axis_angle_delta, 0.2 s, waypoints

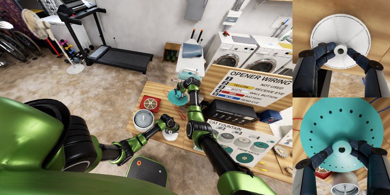R 738 -86 171, 0 0 -100, -64 -76 0, 33, tips 0 -25 144, 12 24 146, -12 25 146. L 433 -95 28, 0 0 -100, 18 -98 0, 23, tips 0 21 146, 12 -20 147, -12 -20 147. Base. Camera 106 23 896, 57 19 -80, 31 -95 0

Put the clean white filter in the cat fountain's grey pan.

right position: 0.0 0.0 0.1; gripper: 1.8; thumb: 0.0 2.0 -0.6; index: 0.0 -1.7 -0.5; middle: 0.0 -1.9 -0.6
left position: 0.0 0.0 0.0; gripper: 0.5; thumb: 0.0 -1.7 -0.8; index: 0.0 1.3 -0.6; middle: 0.0 1.4 -0.6
base: 0.0 0.0 0.0
